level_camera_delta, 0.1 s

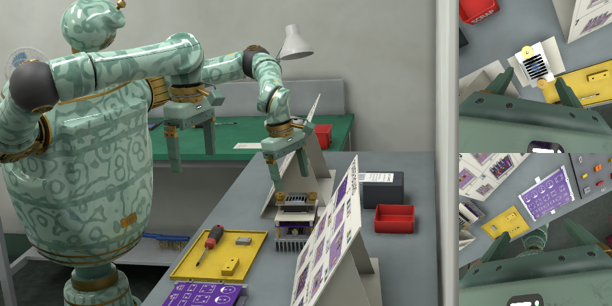R -107 409 1357, 0 100 0, -54 0 -84, 110. L 110 585 1683, 15 99 -2, -75 10 -65, 86. Base. Camera 754, -2 29 96, 100 8 0

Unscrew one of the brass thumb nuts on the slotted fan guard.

R500500500 L493500501508555504460 B500500500
